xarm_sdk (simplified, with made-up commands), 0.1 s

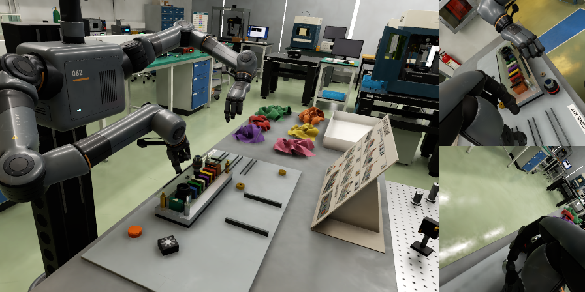R 409 59 64, 16 12 -98, -47 88 3, 4, tips 17 31 107, 25 59 109, 6 44 69, -13 41 61. L 467 319 188, 0 0 -100, -18 98 0, 14, tips 17 -25 124, 25 -67 124, 6 -44 75, -13 -40 66. Base. Camera 888 -692 545, -38 83 -40, 89 44 7
right.set_servo_cartesian([408.5, 59.0, 63.6, 178.3, 11.0, -152.3])
right.set_gripper_position(35)
right.move_thumb(17.0, 31.3, 107.1)
right.move_index(25.1, 59.3, 108.7)
right.move_middle(5.6, 44.2, 68.6)
right.move_ring(-13.3, 41.2, 60.9)
left.set_servo_cartesian([466.9, 319.0, 188.4, -179.9, 0.0, -169.9])
left.set_gripper_position(121)
left.move_thumb(17.0, -25.2, 123.8)
left.move_index(25.4, -67.1, 124.5)
left.move_middle(5.6, -43.6, 74.9)
left.move_ring(-13.1, -40.1, 66.5)
base.move(0.0, 0.0, 0.0)

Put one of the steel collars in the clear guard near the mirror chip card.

right.set_servo_cartesian([415.6, 51.0, 86.4, 178.3, 11.0, -153.8])
right.set_gripper_position(5)
right.move_thumb(17.5, 32.5, 106.9)
right.move_index(25.1, 56.3, 107.7)
right.move_middle(5.6, 44.1, 69.3)
right.move_ring(-13.2, 41.3, 60.9)
left.set_servo_cartesian([467.2, 319.2, 188.2, -179.9, 0.0, -169.9])
left.move_thumb(17.1, -25.2, 123.9)
left.move_index(25.1, -67.2, 124.5)
left.move_middle(5.6, -43.6, 74.8)
left.move_ring(-13.1, -40.4, 66.5)
